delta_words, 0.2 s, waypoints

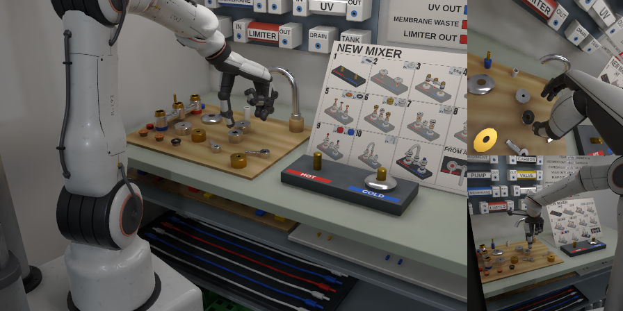R 12 507 1292, 2 100 0, 86 -1 52, 72, tips 21 20 177, 34 112 178, 9 113 178, -14 57 93, -30 55 85. Base. Camera 587, -2 43 90, 100 4 0

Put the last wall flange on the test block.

R left 53 down 2 away 85 tipaway 0 open 1t500499500i500500500m500500500r500500499l501500499 B500500500
